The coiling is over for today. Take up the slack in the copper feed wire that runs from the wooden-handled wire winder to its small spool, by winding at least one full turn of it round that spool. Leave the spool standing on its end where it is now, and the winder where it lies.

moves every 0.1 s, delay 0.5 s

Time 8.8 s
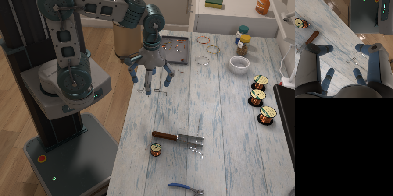C544 R502685457500600500509500600090t500447657i556500658m500556658r444500658e435595443

R503513468499482499500t500503499i497500499m500497499r503500499
R502508477499488499500t500508498i491500497m500491497r509500497
R501505487499493499500t500500501i499500500m500499500r501500500
R501502493t500498501
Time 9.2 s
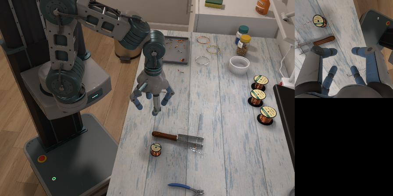C544 R504695437499600501470499595062t500461657i542500658m500542658r458500658e440595439

R501501498500499500500
R500500500
hold
hold
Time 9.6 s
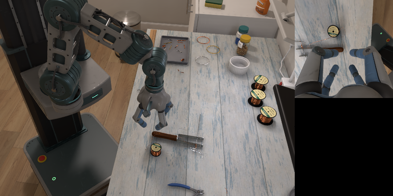C544 R505701425500600500448500585048t500467656i534500656m500534656r466500656e444597434

R501500499t500501500i499500500m500499500r501500500
R502503495t500503499i496500499m500496499r504500499
R504507490t500507498i490500497m500490497r510500497
R506508484t500503499i496500499m500496499r504500499
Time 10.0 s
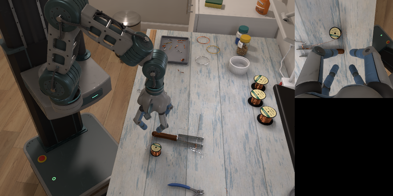C544 R505701424500600500446500584054t500463658i537500657m500537657r463500657e445597434

R506508479t500505499i492500498m500492498r508500498
R505506477t500497502i504500502m500504502r496500502
R504504476
R502502476t500496501r494500502
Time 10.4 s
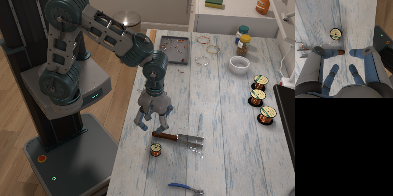C544 R505702423500600500446500584050t500465657i535500657m500535657r465500657e445598433

R499502478
R498501482
R497502486i501500500m500501500
R498504491
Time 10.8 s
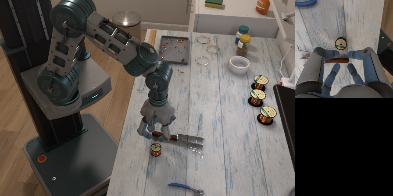C544 R508705414500600501446499584043t500468657i530500656m500530656r470500656e450600430

R499506495
R499507498
R499507499
R500506500
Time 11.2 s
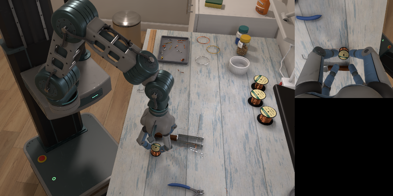C544 R508706405500600501446499584049t500465657i534500658m500534658r466500658e451601426

R501505500
hold
hold
hold
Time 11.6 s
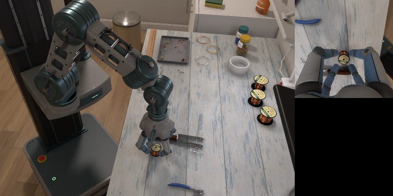C544 R507708403500600500446500584050t500465657i534500658m500534658r466500658e452602424

R500502500
R500503500
hold
R500501500
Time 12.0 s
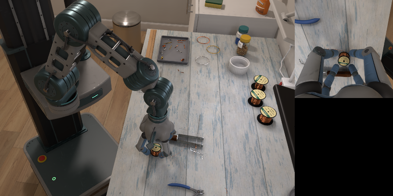C544 R507710403500600500446500584050t500465657i534500658m500534658r466500658e453603424

hold
hold
Rt500505500i495500500m500495500r505500500
hold
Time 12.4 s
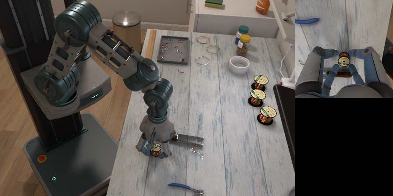C544 R507711403500600500446500584050t500465657i534500658m500534658r466500658e453603424

Rt500505500i495500500m500495500r505500500
Rt500505500i495500500m500495500r505500500
Rt500505500i495500500m500495500r505500500
Rt500505500i495500500m500494500r505500500
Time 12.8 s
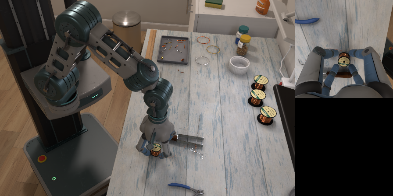C544 R507711403500600500446500584050t500465657i534500658m500534658r466500658e453603424

Rt500505500i495500500m500500499r500500499
Rt500503499i496500498m500495498r505500498
Rt500506497i490500496m500489496r511500496
Ri492500497m500489497r510500497
